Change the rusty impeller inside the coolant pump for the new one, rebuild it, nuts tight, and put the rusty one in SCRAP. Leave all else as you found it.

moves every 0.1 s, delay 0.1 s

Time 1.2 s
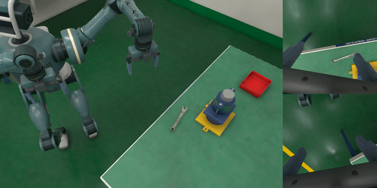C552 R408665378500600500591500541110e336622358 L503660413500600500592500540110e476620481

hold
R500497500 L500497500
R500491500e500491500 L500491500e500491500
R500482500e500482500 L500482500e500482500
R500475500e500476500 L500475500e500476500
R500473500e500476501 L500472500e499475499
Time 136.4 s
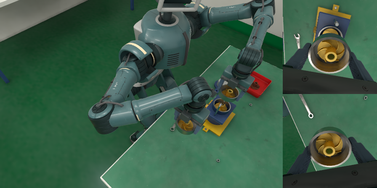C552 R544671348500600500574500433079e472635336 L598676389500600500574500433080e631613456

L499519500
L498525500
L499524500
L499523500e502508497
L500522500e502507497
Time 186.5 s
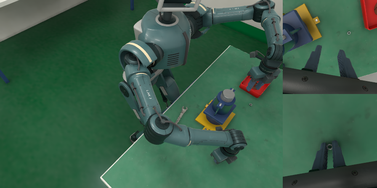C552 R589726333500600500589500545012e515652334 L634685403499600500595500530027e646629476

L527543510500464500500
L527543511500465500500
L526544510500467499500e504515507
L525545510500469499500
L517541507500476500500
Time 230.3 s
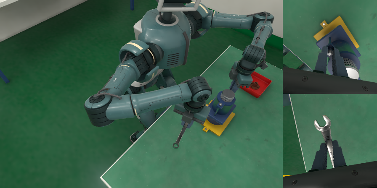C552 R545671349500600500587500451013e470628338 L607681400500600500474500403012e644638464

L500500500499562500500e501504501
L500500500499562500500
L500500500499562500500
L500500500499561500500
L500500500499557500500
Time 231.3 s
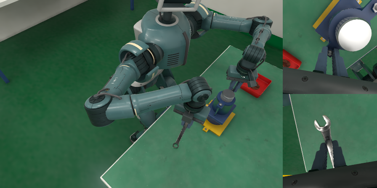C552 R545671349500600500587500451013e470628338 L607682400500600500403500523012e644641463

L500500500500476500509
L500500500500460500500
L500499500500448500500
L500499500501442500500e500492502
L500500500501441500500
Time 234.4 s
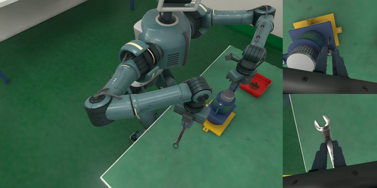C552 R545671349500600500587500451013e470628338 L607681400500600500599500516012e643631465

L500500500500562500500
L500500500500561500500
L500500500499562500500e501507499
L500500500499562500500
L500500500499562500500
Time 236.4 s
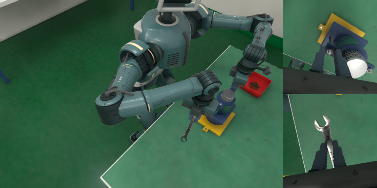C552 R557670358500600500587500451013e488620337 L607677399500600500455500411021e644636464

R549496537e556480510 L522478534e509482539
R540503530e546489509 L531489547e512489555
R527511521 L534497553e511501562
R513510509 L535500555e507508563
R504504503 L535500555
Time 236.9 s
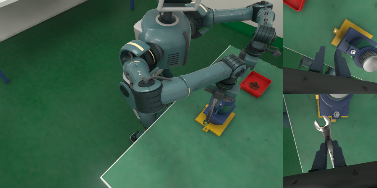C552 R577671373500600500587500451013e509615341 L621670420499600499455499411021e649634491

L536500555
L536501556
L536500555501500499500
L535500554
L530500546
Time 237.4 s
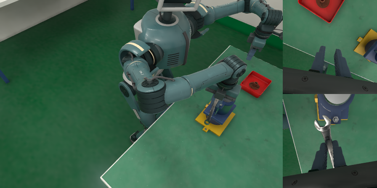C552 R577672373500600500587500450013e509615340 L639670448500600500455500411021e644641522

L523501536
L513500520
L505500507
hold
hold
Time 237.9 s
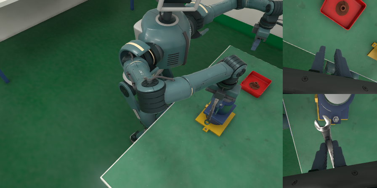C552 R577672373500600500587500450013e509615341 L648670461500600500455500411021e640643530

R506501487500499500500
R512504475
R512514474500499500500
R508523484
R503524493
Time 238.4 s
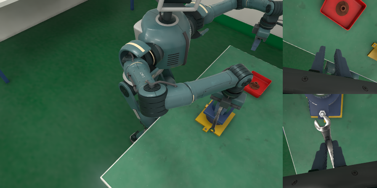C552 R582677364500600500588500452013e510619339 L648670461500600500455500411021e640643530

R501519497
R500510500
hold
hold
hold
R500500501
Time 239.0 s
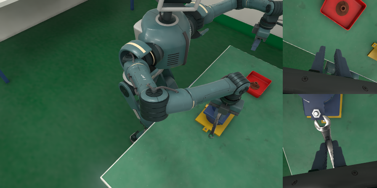C552 R582682364500600500588500452013e510621338 L648670461500600500455500411021e640643530

R501500503
R501500505
R501500506
R501499506
R502499506
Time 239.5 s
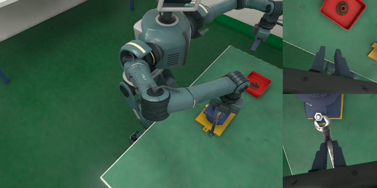C552 R582682366500600500588500452013e512621338 L648670461500600500455500411021e640643530

R502500505
R502500506
hold
hold
R500500501
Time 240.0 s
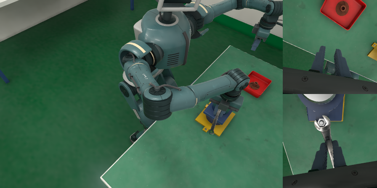C552 R583682368500600500588500452013e513620339 L648670461500600500455500411021e640643530

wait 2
R499500501500503500500
R497500502500507500500e498495502
R496500503500511500500 Le499497501
R495499503500512500500
R495499504501513500500
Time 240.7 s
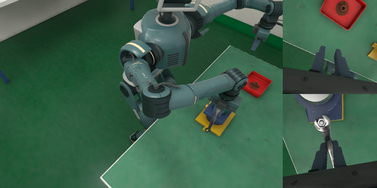C552 R581682369500600500581500441013e512619339 L648670461500600500455500411021e640642530

R495499504501513500500
R495499505500513500500
R495499505500513500500
R496500505500512500500
R496500506501512500500
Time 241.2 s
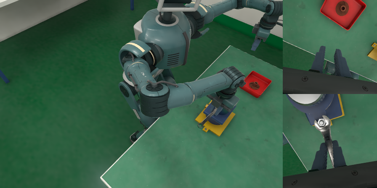C552 R579682370500600499565500424013e510617340 L648670461500600500455500411021e640642530

R496500506501512500500
R496499507501513500500
R496499507501513500500
R496499508501512500500
R497499508500512500500
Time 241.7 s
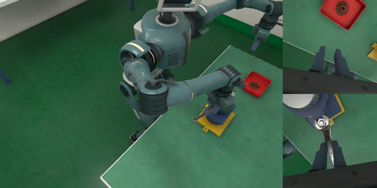C552 R577682373500600500547500412013e510616340 L648670461500600500455500411021e640642530

R497499508500512500500
R497499509501512500500e500494503
R498499509501512500500e500493504
R498499509501512500500
R499499510501512500500
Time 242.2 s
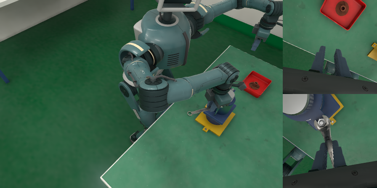C552 R576682375500600499526499403013e510613342 L648670461500600500455500411021e640642530

R499499510501512500500
R500499510501512499500
R500499511501512499500
R501499511501512499500
R501499511502512500500
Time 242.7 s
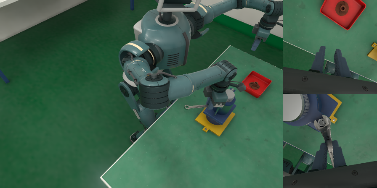C552 R575682378500600499504499400013e511611343 L647670460500600500455500411021e640642530

R502499511502512500500
R502499512502512499500
R503499512501512499500
R504499512501512499500
R504499512502512499500
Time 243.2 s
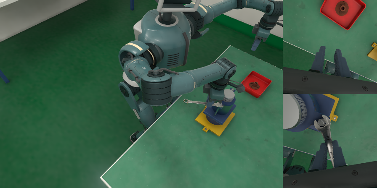C552 R575682381500600498482498402013e513609345 L647670460500600500455500411021e640642530

R505499512502512499500e505493505
R506499512502512499500
R506499513502512499500
R507499512502512499500
R507499511502508498500
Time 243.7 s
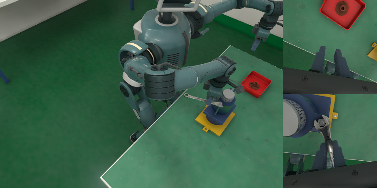C552 R576682384499600498461498408013e515606347 L647670460500600500455500411021e640642530

R506499509502504498500
hold
hold
R503499502502497498500
R500498498502495498500
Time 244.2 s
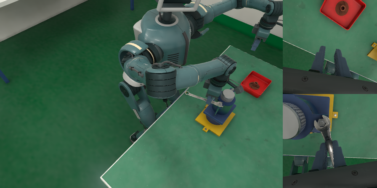C552 R576682384499600498458498409013e515606347 L647670461500600500455500411021e640642530

R494491499
R490482502
R501472512500503500500
R520467523500507501500
R537474535500512501500e538480531
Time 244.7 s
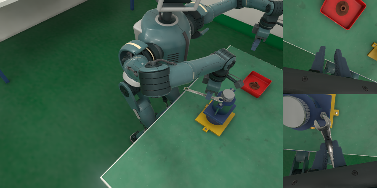C552 R577672388500600500457500410013e514602350 L647670461500600500455500411021e640642530

R545487541501515500500e547484537
R547494543500516499500
R546497542500516499500
R538506535501513500500
R527513525501509500500
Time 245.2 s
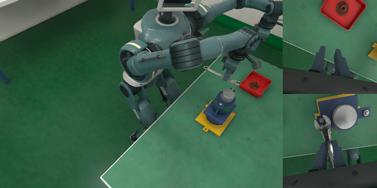C552 R600669409499600500435499424013e538598369 L648670461500600500455500411021e640642530

R514511512
R505505504500502499500
hold
hold
R485500497
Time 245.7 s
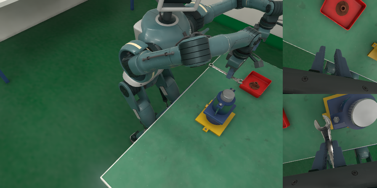C552 R603672412500600500432500427013e542600371 L648670461500600500455500411021e640642530

R473503495
R473513494
R483523496
R492524498
R497519500
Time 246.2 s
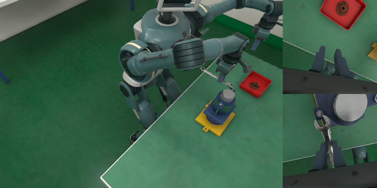C552 R593679410500600500432500427013e537599366 L648670461500600500455500411021e640642530

R499510500
hold
hold
hold
R502499500
R503499499
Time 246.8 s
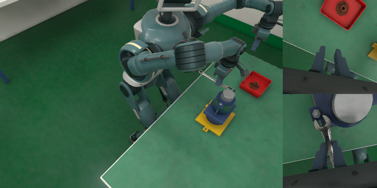C552 R593682410500600500432500427013e537600366 L648670461500600500455500411021e640642530

R504500498
R505500497
R506500497
R505500497
R504500497
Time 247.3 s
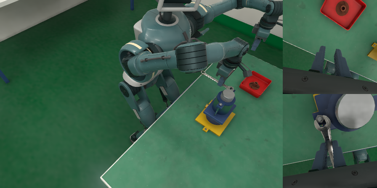C552 R596682409500600500432500427013e539601366 L648670461500600500455500411021e640642530

R505500497
R504500498500501500500
R502500499
hold
hold
R502500500499503499500
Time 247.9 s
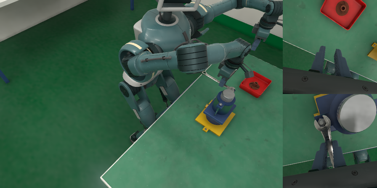C552 R597682408500600501431500427013e539602366 L647670461500600500455500411021e640642530

R503500502499507499500
R504499503500510500500
R505499504500512500500
R505499504500513500500
R506499504500513499500
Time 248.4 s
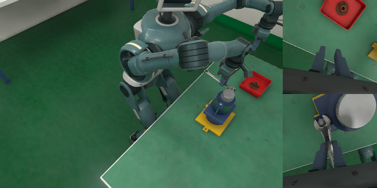C552 R598682410500600500420499439013e541600369 L647670461500600500455500411021e640642530

R507499504500513499500
R507499504500513499500
R508499504501513499500
R508499504501513499500
R508499504501513499500
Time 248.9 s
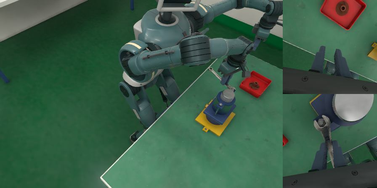C552 R601682411499600500409499458013e542599373 L647670461500600500455500411021e640642530

R509498503501513499500
R509498503500513499500e503496510
R510499502500513499500e503496510
R510499502500513499500
R511498502501513498500
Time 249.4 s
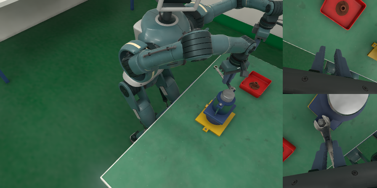C552 R603682412499600499402498478013e544598377 L647670461500600500455500411021e640642530

R511498501501512498500
R511498501500513498500
R512498500500513498500
R512498500500512498500
R512498499500512497500
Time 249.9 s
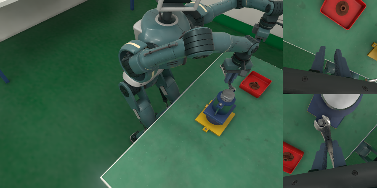C552 R606682413498600500400498499013e546598380 L647670461500600500455500411021e640642530

R513498499500513497500
R513498498500513497500
R513498497500513498500
R513498497500513498500
R514498496500513497500
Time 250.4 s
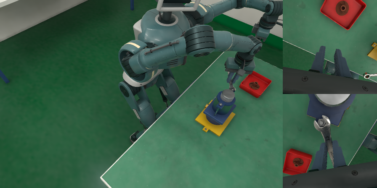C552 R608682413497600500402497520013e547598382 L647670461500600500455500411021e640642530

R514498495499513497500
R514498494499513497500
R514498494499513497500
R514498493499513497500
R514498492499514497500
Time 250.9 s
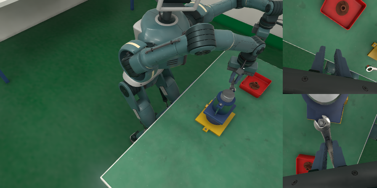C552 R611682412497600501408497540013e549599384 L647670461500600500455500411021e640642530

R514498491499514497500
R513498491499511497500
hold
hold
R508498494
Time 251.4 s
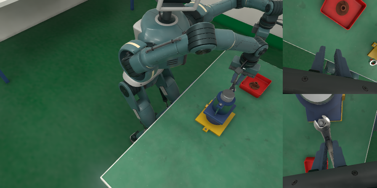C552 R613682412497600501414497551013e549599385 L647670461500600500455500411021e640642530

R504498496498499496500
R499497500498496496500
R500490507
R500481512499497499500
R490473507500490500500
R476471495500481500500
